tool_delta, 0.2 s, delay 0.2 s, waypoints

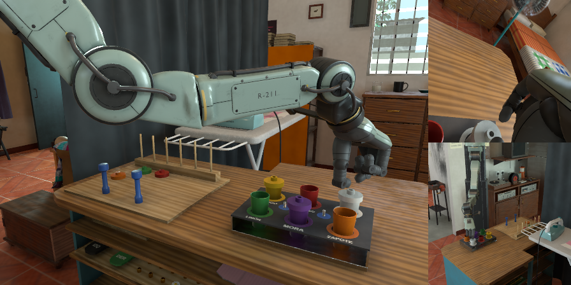R 297 241 592, 4 100 0, 87 -4 49, 14, tips 22 31 129, 24 77 130, 8 52 80, -14 49 71. Base. Camera 349, 0 23 97, 100 1 0

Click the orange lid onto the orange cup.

R507497467500500500507t500497500i499507501m500500508r500499506 B500500500
